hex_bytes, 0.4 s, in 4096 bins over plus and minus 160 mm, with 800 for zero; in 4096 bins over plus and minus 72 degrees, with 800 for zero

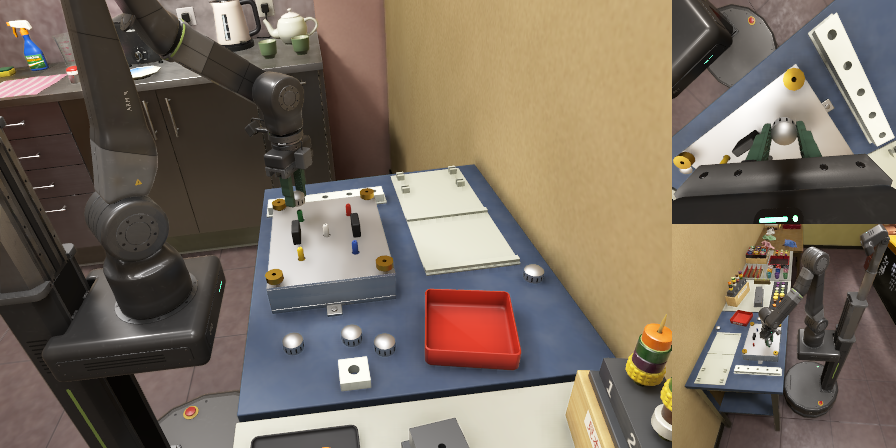R -137 493 881, -1 100 0, 46 0 89, 34. Base. Camera 608, -5 54 84, 100 10 0

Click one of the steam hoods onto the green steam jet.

7BE7C580B800800800FCB800800800
